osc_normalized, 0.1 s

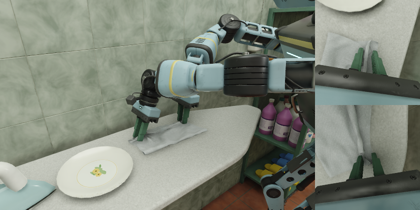R 553 34 895, 10 5 -99, 71 -70 4, 22. L 700 193 899, 26 27 -93, 71 -70 0, 22. Camera 504 785 1287, 18 -90 -40, -98 -19 -3

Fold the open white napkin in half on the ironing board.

[0.015, -0.014, 0.057, 0.000, 0.000, 0.000, 0.50, 0.016, -0.018, 0.060, 0.000, 0.000, 0.000, 0.49]
